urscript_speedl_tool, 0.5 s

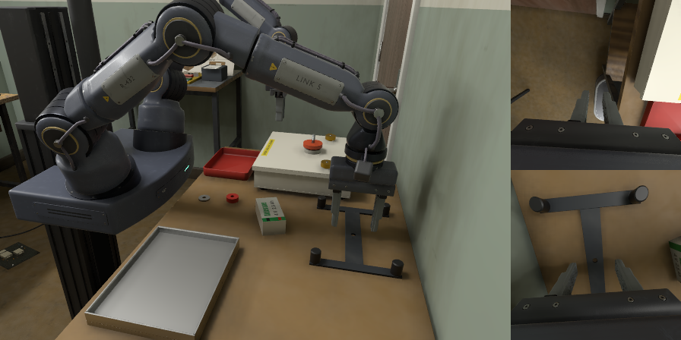R 191 372 568, 0 100 0, -98 0 22, 61. L 79 314 1062, 0 100 0, -23 0 -97, 22. Base. Camera 1254, 0 43 90, 100 -1 0

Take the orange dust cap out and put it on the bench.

speedl(in_tool([-0.167, 0.069, -0.116, 0.00, 0.00, 0.00]), a=5) # right
rq_move(112) # right
speedl(in_tool([-0.001, 0.000, 0.000, 0.00, 0.00, 0.00]), a=5) # left
rq_move(205) # left
set_base([0.000, 0.000, 0.000])
